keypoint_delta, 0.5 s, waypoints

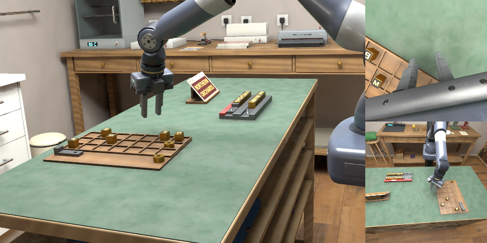R -109 315 1279, -12 96 24, 88 -1 47, 33. Base. Camera 1243, -2 26 96, 100 6 0

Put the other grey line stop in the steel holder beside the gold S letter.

R368507388458485477420486517 B500500500
